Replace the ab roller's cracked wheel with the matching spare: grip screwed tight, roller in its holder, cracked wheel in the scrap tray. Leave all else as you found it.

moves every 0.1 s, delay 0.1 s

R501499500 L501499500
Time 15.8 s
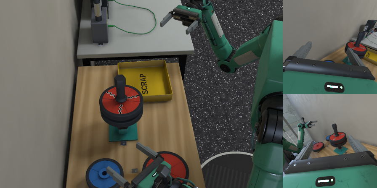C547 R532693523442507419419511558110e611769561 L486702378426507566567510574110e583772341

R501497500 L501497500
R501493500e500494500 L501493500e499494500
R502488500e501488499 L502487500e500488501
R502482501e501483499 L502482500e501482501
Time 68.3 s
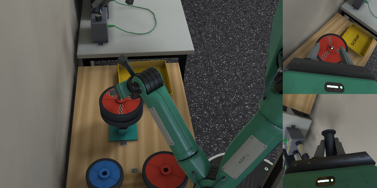C547 R452687554428569499461458418031e578637588 L480715459460574554581502558062e552727374

R502499499538463501500 L500512518497501496500
R502498499524476500500 L501505508
hold
hold
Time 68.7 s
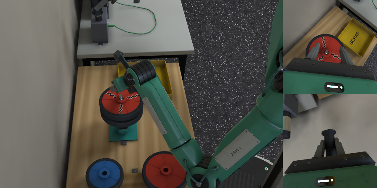C547 R452687554428569499501499400031e578633587 L479719466464578551582500557062e550726378

R501499499500500501500
R501499499 L501500499
hold
hold
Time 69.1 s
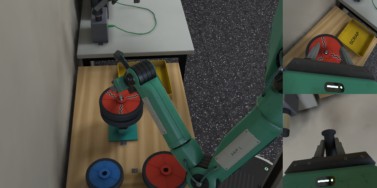C547 R452687554427569499502500400031e578633587 L479719466464578551582500557062e550726378

hold
R501499498 L501498499
R500499498 L502498498
hold
hold
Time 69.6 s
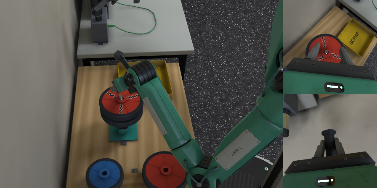C547 R451687554427569499502499400031e578633587 L480719465464578551582500557062e551726377

hold
L500504498500500500494
L499511497
L499518496
L499522496
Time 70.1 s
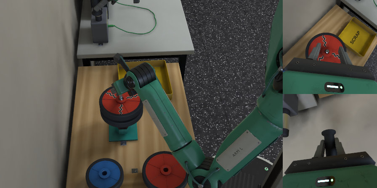C547 R451687554427569499502499400031e578633587 L479724464464578551582500557056e552727376

L500522497
L501519498
L501514499
L501509500
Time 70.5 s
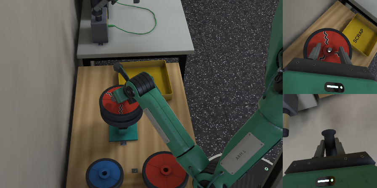C547 R451687554427569499502499400031e578633587 L479732463464578551582500557056e556729373

hold
hold
L501499499500500500495
hold
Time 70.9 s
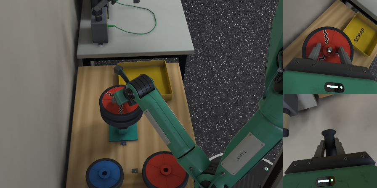C547 R451687554427569499502499400031e578633587 L479733464464578551582500557054e556729373

L501499499500500500495
Le501502505
L501499500500500500495
hold
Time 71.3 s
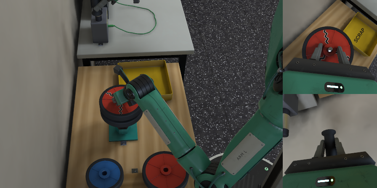C547 R451687554427569499502499400031e578633587 L479733464464578551582500557041e557730374

L501499500500500500495
hold
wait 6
L501492500
L501483500
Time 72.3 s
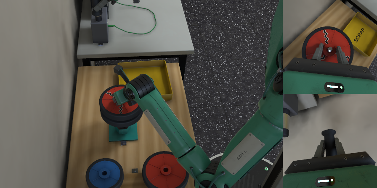C547 R451687554427569499502499400031e578633587 L479733464465578551582500557041e557729374

L501474500
L502469499
L502468499
L501468499
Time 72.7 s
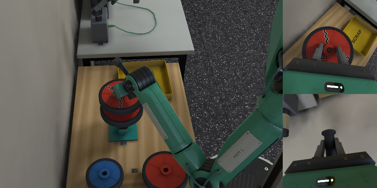C547 R451687554427569499502499400031e578633587 L479722464465578551582500557041e551727376

L502472502
L504476507500501501500e489495513
L509483521500503501500
L513491534500505500500
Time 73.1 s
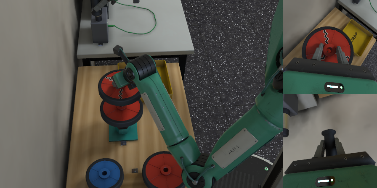C547 R451687554427569499502500400031e578633587 L480713466465578551583500556041e547725379

L516495545501506500500
L518497548501506500500e495499535
L519498548501506500500e497499536
L519500547500507501500e498498533
